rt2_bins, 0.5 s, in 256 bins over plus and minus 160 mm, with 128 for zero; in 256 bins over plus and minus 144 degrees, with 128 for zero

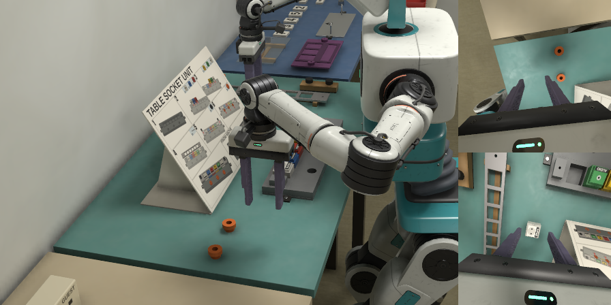R 452 -305 89, -1 1 -100, 12 99 1, 72. L 350 330 123, 0 0 -100, 99 -17 0, 57. Base. Camera 171 1582 965, 17 -85 -49, -99 -16 -7

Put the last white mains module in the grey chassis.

0 132 123 118 128 128 126 112 128 128 128 128 128 128 142 128 128 128
